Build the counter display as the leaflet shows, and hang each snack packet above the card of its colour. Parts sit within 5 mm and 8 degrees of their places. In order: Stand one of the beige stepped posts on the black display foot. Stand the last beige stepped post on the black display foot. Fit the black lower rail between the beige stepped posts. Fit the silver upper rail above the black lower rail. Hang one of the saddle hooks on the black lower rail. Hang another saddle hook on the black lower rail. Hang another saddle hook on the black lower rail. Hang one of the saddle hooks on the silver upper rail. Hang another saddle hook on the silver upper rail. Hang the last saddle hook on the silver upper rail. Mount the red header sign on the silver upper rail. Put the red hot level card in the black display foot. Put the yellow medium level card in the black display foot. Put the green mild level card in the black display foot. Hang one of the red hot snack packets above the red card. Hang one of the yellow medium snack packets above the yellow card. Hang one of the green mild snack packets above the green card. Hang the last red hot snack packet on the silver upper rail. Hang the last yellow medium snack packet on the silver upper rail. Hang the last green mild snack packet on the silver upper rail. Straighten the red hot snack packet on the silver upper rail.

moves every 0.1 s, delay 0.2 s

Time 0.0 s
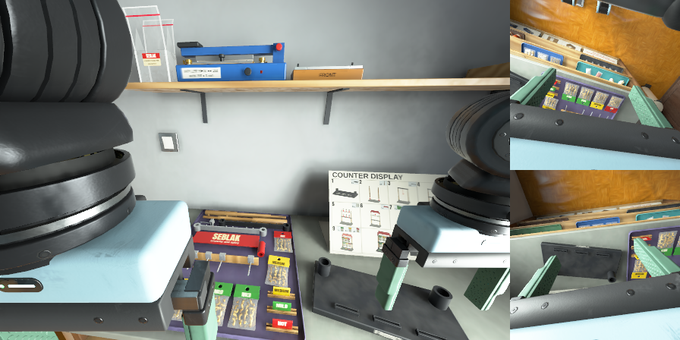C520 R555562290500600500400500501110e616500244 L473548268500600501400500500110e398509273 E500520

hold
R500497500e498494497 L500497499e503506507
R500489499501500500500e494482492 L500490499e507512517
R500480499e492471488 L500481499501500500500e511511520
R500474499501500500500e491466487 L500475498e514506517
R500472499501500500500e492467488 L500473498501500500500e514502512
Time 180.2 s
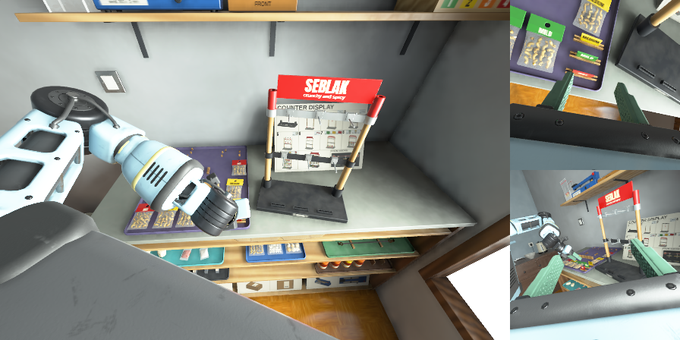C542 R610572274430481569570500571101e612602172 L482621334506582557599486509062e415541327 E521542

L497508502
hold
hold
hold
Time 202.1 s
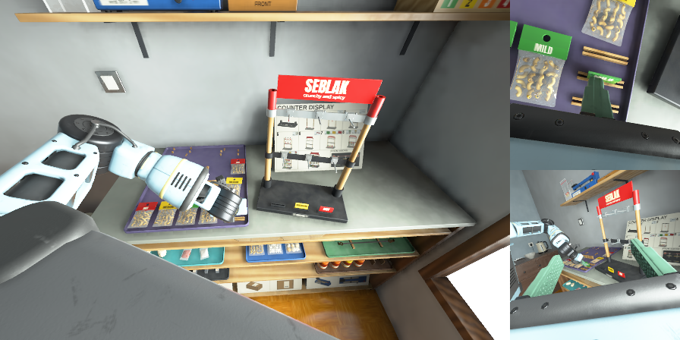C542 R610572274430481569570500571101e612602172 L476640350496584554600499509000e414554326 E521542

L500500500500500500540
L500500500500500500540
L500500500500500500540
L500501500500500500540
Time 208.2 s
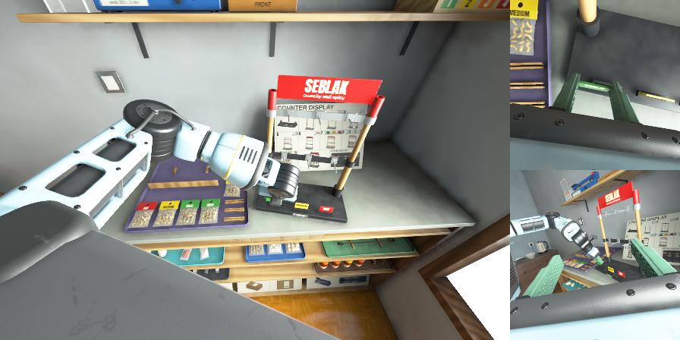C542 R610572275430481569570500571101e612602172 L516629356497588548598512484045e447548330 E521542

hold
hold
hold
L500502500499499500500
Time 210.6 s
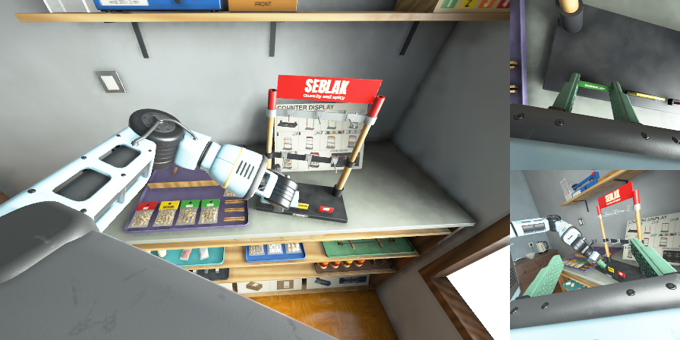C542 R610572274430481569570500571101e612602172 L520633356510584554599499483045e447552330 E521542

L499504498
L499502499499500501500
L499499499499500502500
L500497500498500504500
L500496500497500505500
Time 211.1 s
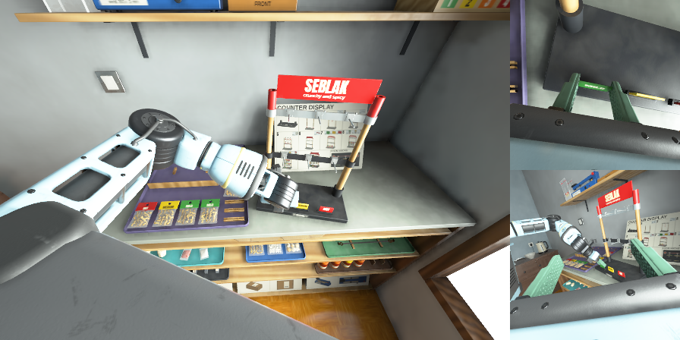C542 R610572274430481569570501571101e611602172 L520633355510584554599499483045e447552330 E521542

L500496500496500506500
L500497500495501507500
L500497500496501507500
L500498499497500505500
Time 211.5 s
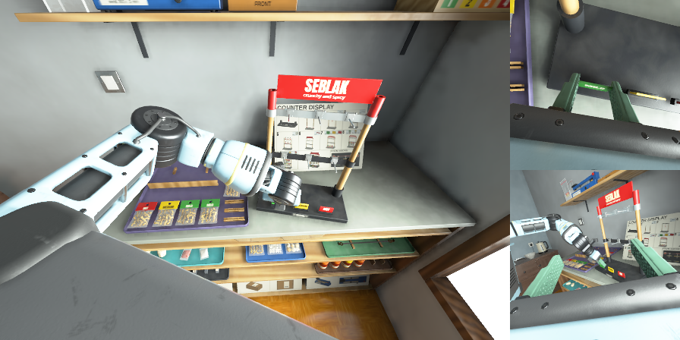C542 R610572274430481569570500571101e612602172 L520632355504587550598506483045e449550329 E521542

L500499499497500503500
hold
hold
hold
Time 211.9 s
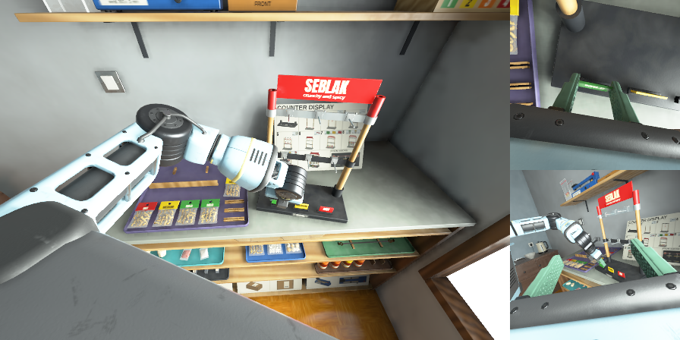C542 R610572274430481569570500571101e612602172 L520631355498589546598512482045e452549329 E521542

hold
hold
L500501500
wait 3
L501500500500500501500
L501501499
L501503499
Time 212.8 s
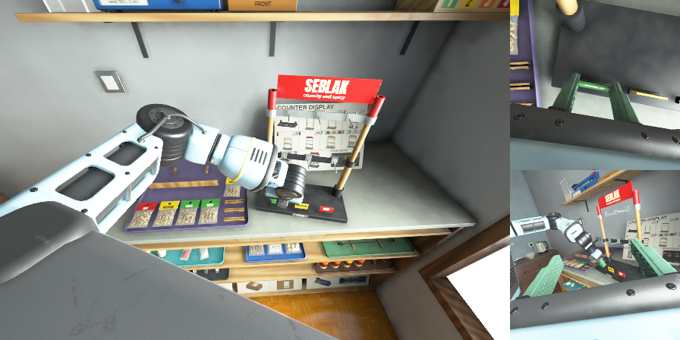C542 R610572274430481569570500571101e612602172 L520631355497589545597512481045e452549329 E521542

L500504500
hold
L500501501
L500501502
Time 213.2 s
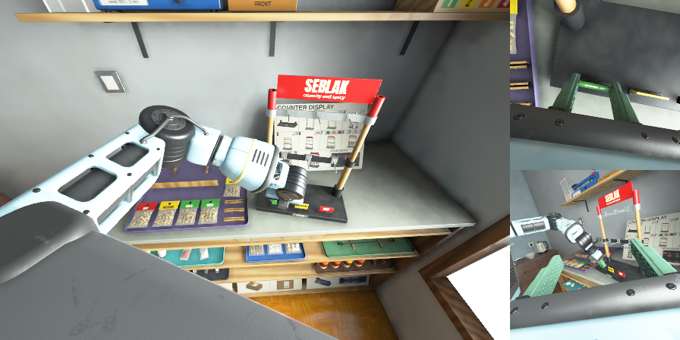C542 R610572274430481569570500571101e611602172 L520632355497589545597513481045e453550329 E521542

L500501502
L501500502
L501500502501500500500
L501501501502500500500
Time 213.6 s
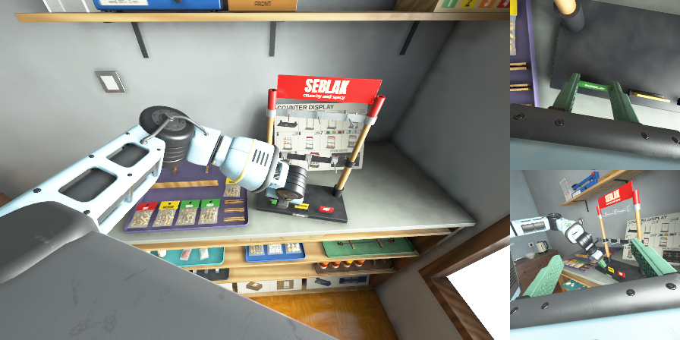C542 R610572274430481569570500571101e612602172 L520632356497589545597513481045e453550329 E521542

L502502498504500499500
L501502497504500496500
L500503497503500493500
L499504497502500491500
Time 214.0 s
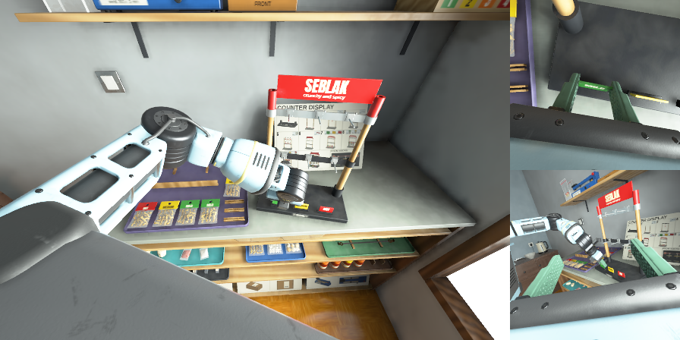C542 R610572274430481569570500571101e612602172 L521633356497588548597513482045e454551329 E521542

L498505497502500490500e485502502
L498506497501500494500
L498507498
hold
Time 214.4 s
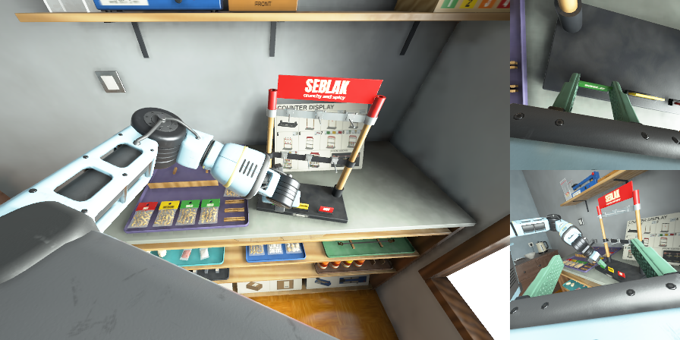C542 R610572274430481569570500571101e612602172 L520633356510584553599499483045e448552330 E521542

hold
hold
L499505498
L499502499499500501500
L500499499499500502500
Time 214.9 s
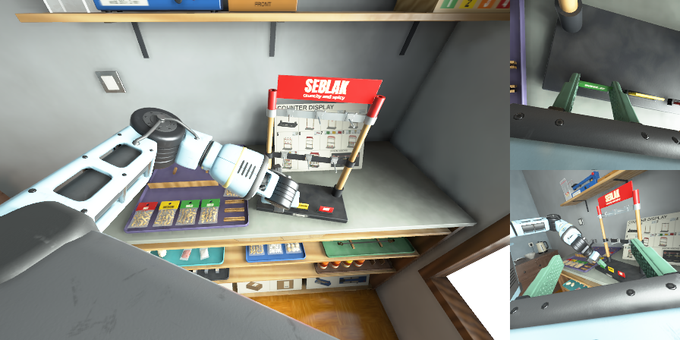C542 R610572275430481569570500571101e612602172 L520633356510584554599499483045e448552330 E521542

L500496499498500504500
L500495500497500506500
L500496501496500506500
L499498500495501507500
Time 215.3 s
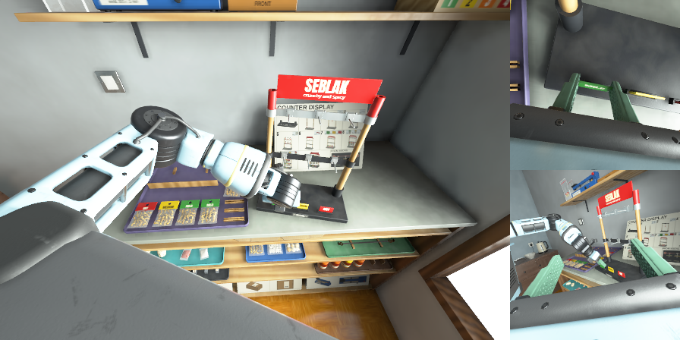C542 R610572274430481569570500571101e612602172 L520632355506585552598503483045e449551329 E521542

L499497500496501506500
L500497500497500505500
L500499499497500504500
hold
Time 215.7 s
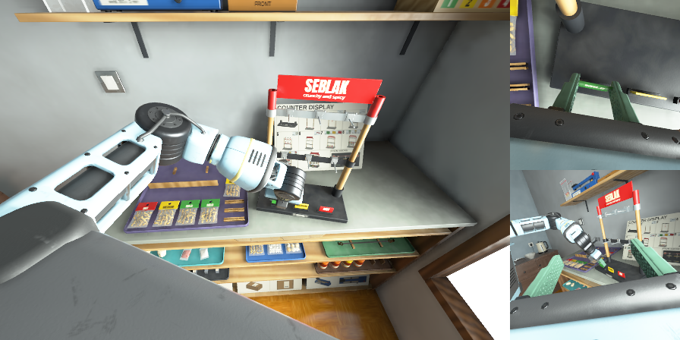C542 R610572274430481569570500571101e612602172 L520631355499588547598511482045e452549329 E521542

hold
hold
L500501500
L500502500501500500500
L500504500
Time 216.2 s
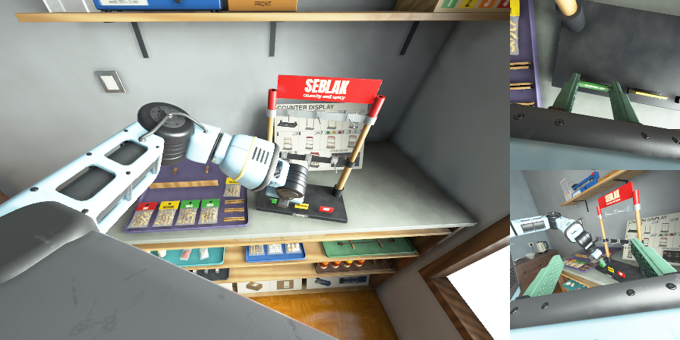C542 R610572274430481569570500571101e612602172 L520631355497589545597513481045e453549329 E521542

L500504500
L500503500
hold
L500501502
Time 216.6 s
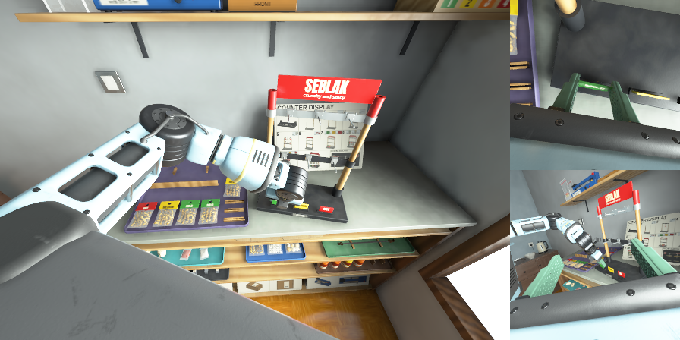C542 R610572274430481569570500571101e612602172 L520632355496589546597513481045e453550329 E521542

L501500503
L501500503
L501500502
L501501500502500499500
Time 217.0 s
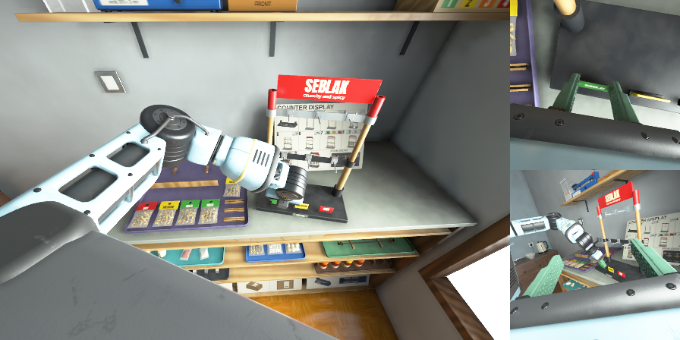C542 R610572274430481569570500571101e612602172 L520632356497589546597513481045e454550329 E521542

L501502498504500498500
L501503497504500496500
L500503497503500494500
L499504497502500491500
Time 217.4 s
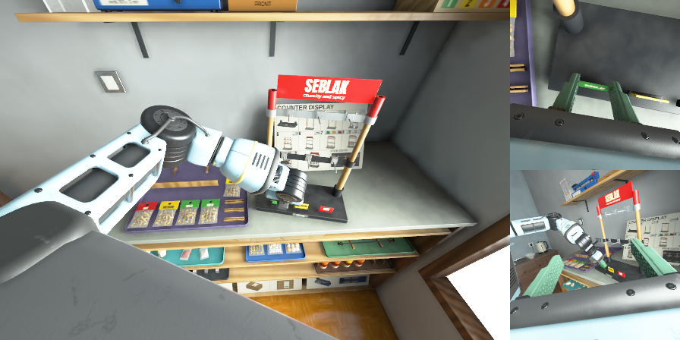C542 R610572274430481569570500571101e612602172 L520633356498588548598513482045e454550329 E521542

L499505497501500490500
L498506497500500494500
L499507497
L499508497
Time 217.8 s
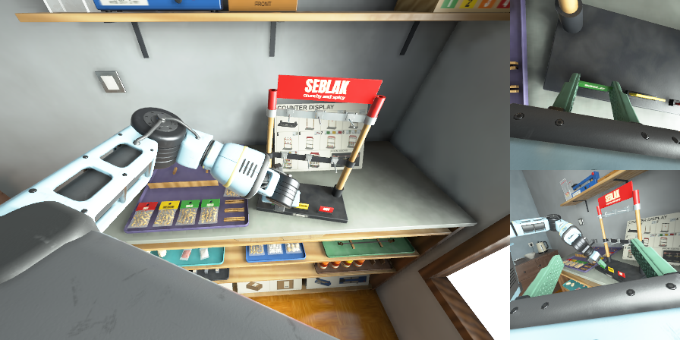C542 R610572274430481569570500571101e612602172 L520633356510584553599500483045e448552330 E521542

hold
hold
L499505498498500500500
L499502499499500501500
L499499499499500502500
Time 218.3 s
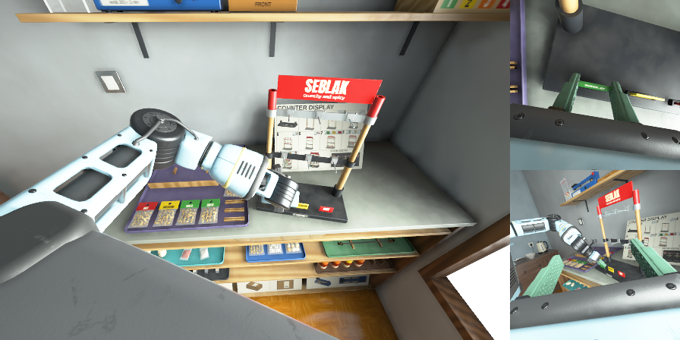C542 R610572275430481569570500571101e612602172 L520633356510584554599499483045e447552330 E521542

L499497499498500504500e506492499
L500496500497501505500
L500496500496501506500
L500498500495500507500
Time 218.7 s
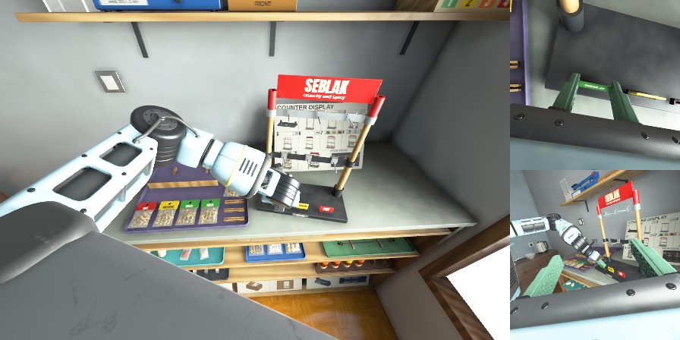C542 R610572274430481569570500571101e612602172 L520632355507585552598503483045e448551330 E521542

L500497500496500506500
L500498499497500505500
L500499499497500504500
hold
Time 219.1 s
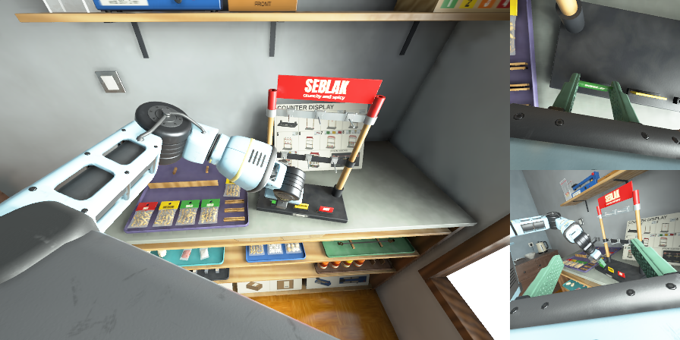C542 R610572274430481569570500571101e612602172 L520631355499588547598510482045e452549329 E521542

hold
hold
hold
L500501499501501500500
L500503500
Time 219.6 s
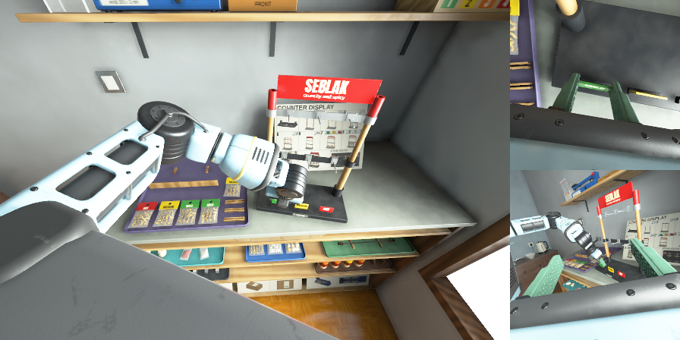C542 R610572275430481569570500571101e612602172 L520631355497589545597513481045e453548329 E521542

L500504500500500500500
L500504500
hold
L500501501
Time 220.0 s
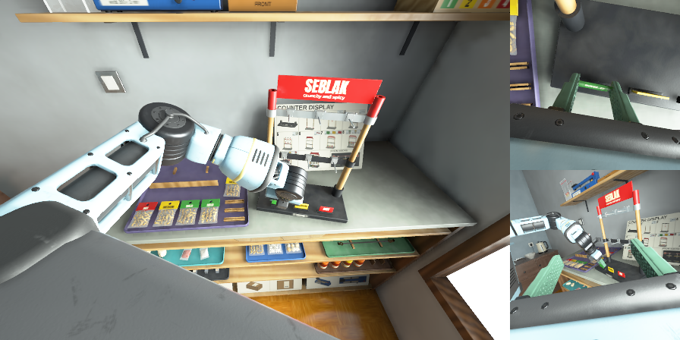C542 R610572275430481569570500571101e612602172 L520632355497589545597513481045e453549329 E521542

L501500503
L501500503
L501500503
L501501500502500499500
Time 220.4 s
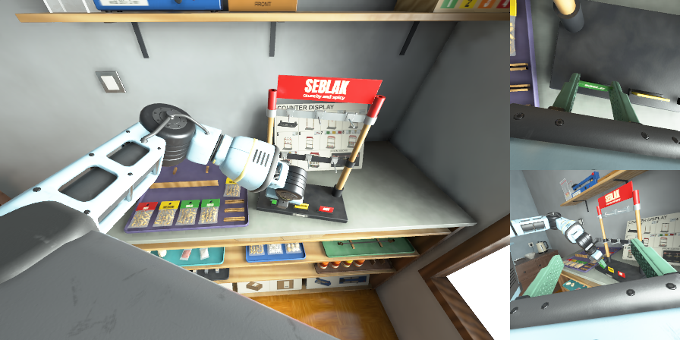C542 R610572275430481569570500571101e612602172 L520632356497589545597513481045e454549329 E521542

L501502498504500498500
L501503498504500497500
L500503498503500494500
L499504497502500491500
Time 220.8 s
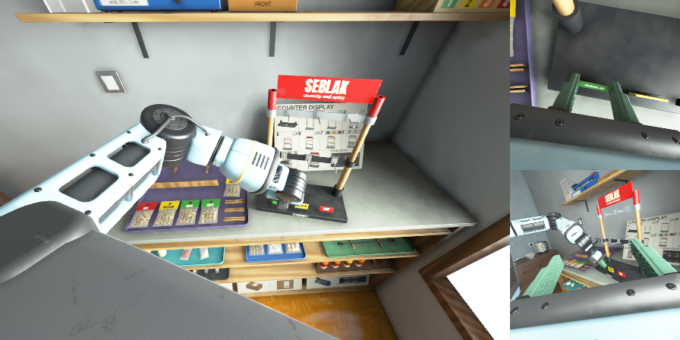C542 R610572275430481569570500571101e612602172 L520633356498588548598512481045e454550329 E521542

L498505497502500490500
L498506497501500493500
L498507497
hold
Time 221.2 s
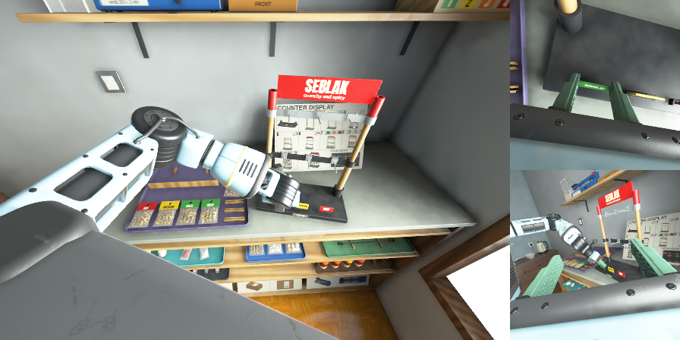C542 R610572275430481569570500571101e612602172 L520633356510584553598499482045e448551330 E521542

hold
L499508498
hold
L498507498
L499505498
L499502499499500501500
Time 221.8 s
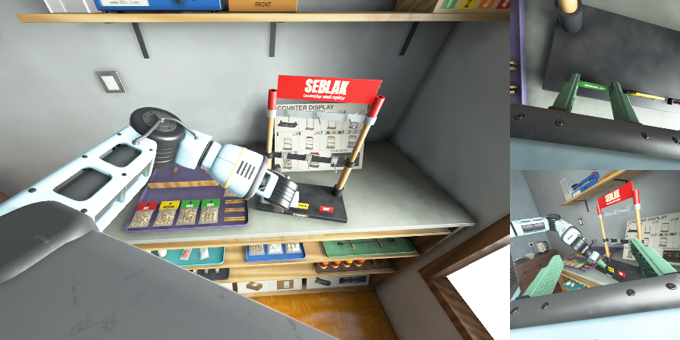C542 R610572275430481569570500571101e612602173 L520633356511583554598499482045e447552330 E521542

L499499499499500502500
L499497499498501503500
L500495500498501505500
L500496501497500506500
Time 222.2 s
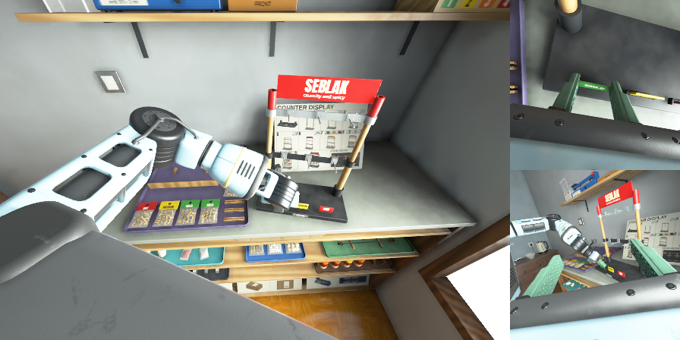C542 R610572274430481569570500571101e611602172 L520633355510584553598500482045e447551330 E521542

L500497500496500507500
L500498500496500507500
L500498499497500505500e510494498
L500499499498500504500
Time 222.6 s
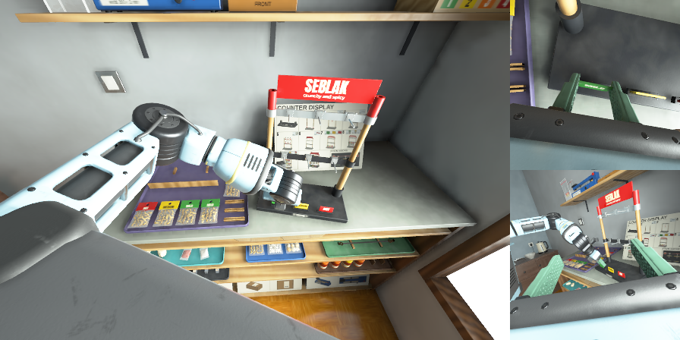C542 R610572274430481569570500571101e612602172 L520632355504586550598506481045e450549329 E521542

hold
hold
hold
hold
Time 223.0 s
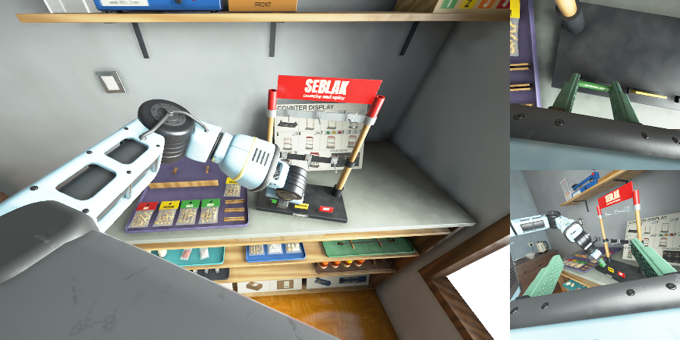C542 R610572275430481569570500571101e612602172 L520631355498588547597513481045e454547329 E521542

L500501500499499500500
L500502500498499500500
L500503500
L500504500
L500503500
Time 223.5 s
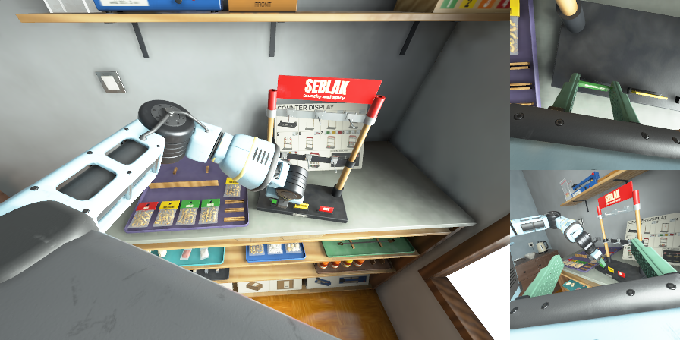C542 R610572275430481569570500571101e612602172 L520631355497589545597513481045e454548329 E521542

L500502500
L500501502
L500501503
L501500503
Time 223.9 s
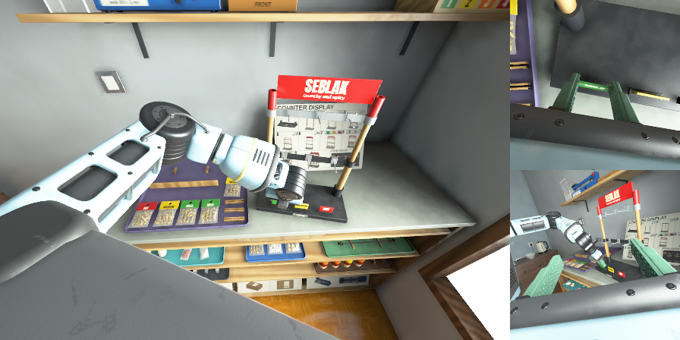C542 R610572275430481569570500571101e612602172 L520632356497589545597513481045e454548329 E521542

L501500502
L501501500502500499500
L502502498504500498500
L501503497504500497500
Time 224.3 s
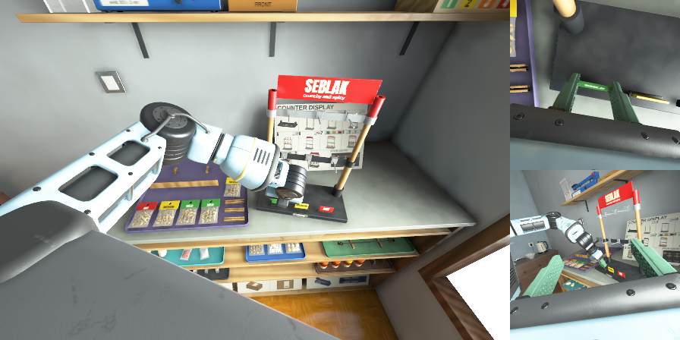C542 R610572275430481569570500571101e612602172 L520632357497589545597513481045e454549329 E521542

L500502497503500494500
L499503497502500491500
L498505497502500490500
L497506498501500493500
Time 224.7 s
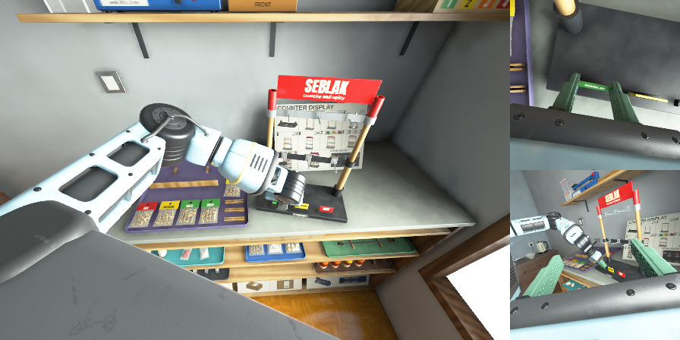C542 R610572275430481569570500571101e612602173 L520633356501587550598510482045e452549329 E521542

L498507498
hold
L498507498
hold
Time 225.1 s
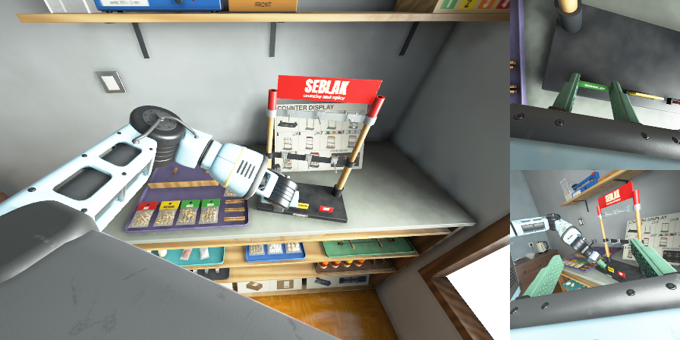C542 R610572275430481569570500571101e612603173 L520633356511584554598498482045e448551330 E521542

hold
L498505499
L499503499499500501500
L499500500
L499498500500500503500
L499496501501501505500
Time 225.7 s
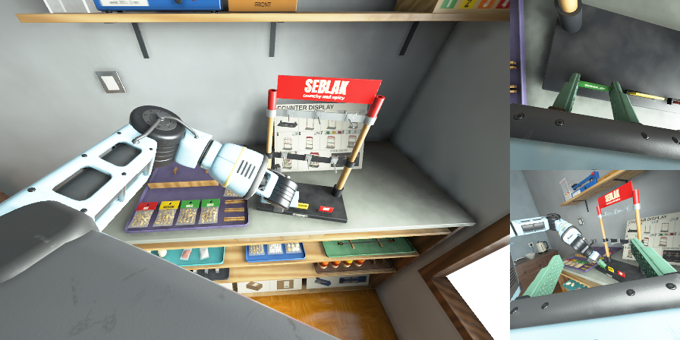C542 R610572275430481569570500571101e611602172 L520633356511584554598499482045e448551330 E521542

L500495501502501506500
L500496501502500506500
L500498500501500506500
L500499500501501505500
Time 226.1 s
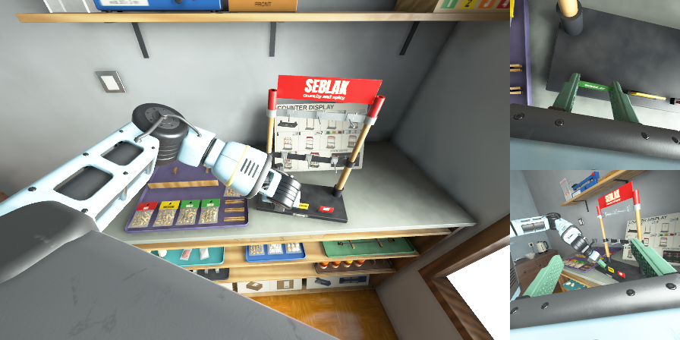C542 R610572275430481569570500571101e612602172 L520632356506583555598505481045e450549329 E521542

hold
L500500500500500501500
L500500500
hold
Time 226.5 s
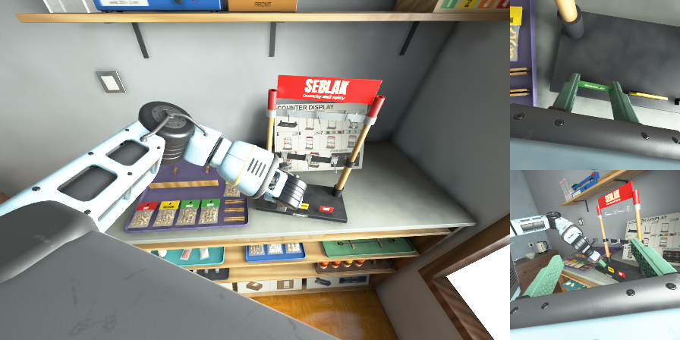C542 R610572275430481569570500571101e612602172 L520631356501583556597512481045e453548329 E521542

hold
L500502499501500500500
L501504499
L501506499
L500505500
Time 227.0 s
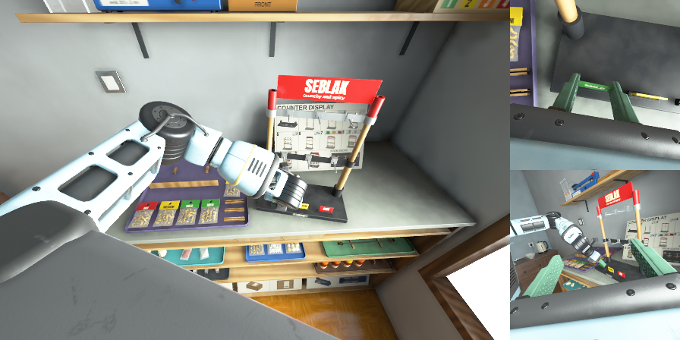C542 R610572275430481569570500571101e612602172 L520631356500582557597512481045e453549329 E521542

hold
L500503501
L500503502
L500503503
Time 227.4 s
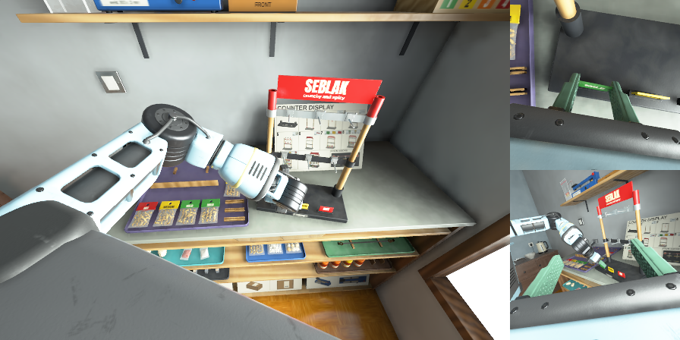C542 R610572275430481569570500571101e612602173 L520633356501582557597512481045e454550329 E521542

L500503504
L500503505
L501504504503499500500
L502505502505499499500
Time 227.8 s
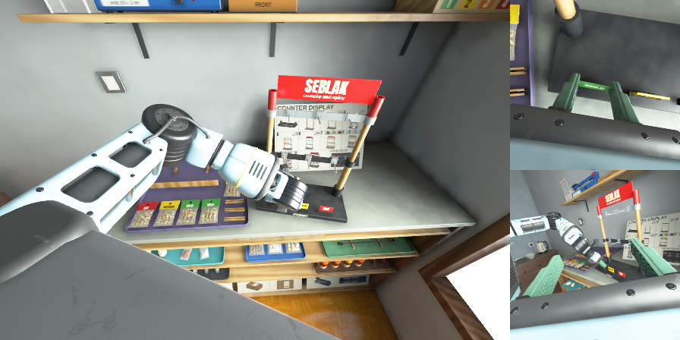C542 R610572275430481569570500571101e612603173 L520633356501583556597512481045e454550329 E521542

L502503500504500496500
L500501499503500493500
L499503499503500490500e489502502
L499504499503500489500
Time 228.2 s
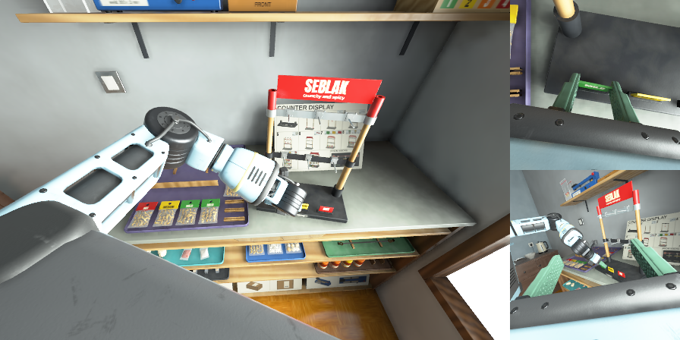C542 R610572275430481569570500571101e611602172 L520634356503579561598510482045e454551329 E521542

L498504499
L498504499500500498500
L499503499
hold
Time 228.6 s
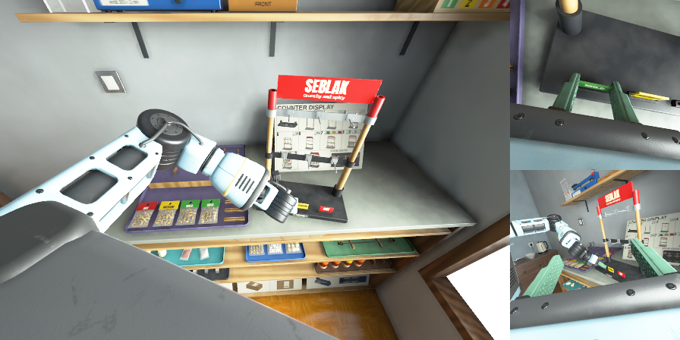C542 R610572275430481569570500571101e612602172 L520635356512576563598499482045e450552329 E521542

hold
L500502499499500500512
hold
hold
hold
